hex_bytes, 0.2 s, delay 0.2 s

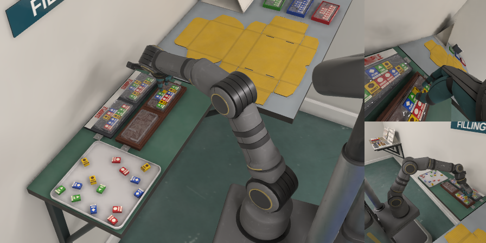R -51 983 1106, -7 100 1, 45 2 89, 9, tips 13 26 105, 12 58 106, 6 36 60. Base. Camera 1829, 1 72 69, 100 -1 0

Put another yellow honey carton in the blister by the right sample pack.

80A7917FE7EE8967DFFFF8018268008017DB801800800800800800800
